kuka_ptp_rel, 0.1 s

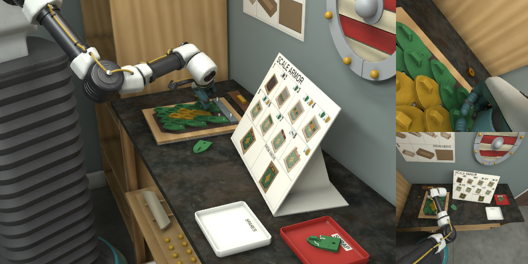R joints 5 42 89 75 -64 -73, 459 -397 33, 27 -6 -96, 48 87 8, 0, tips 18 36 106, 19 56 108, 7 44 66, -10 42 59, -22 41 54. Torso joints 456. Base. Camera -675 -1574 748, 61 66 -44, 72 -69 -4

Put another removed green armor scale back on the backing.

; hold
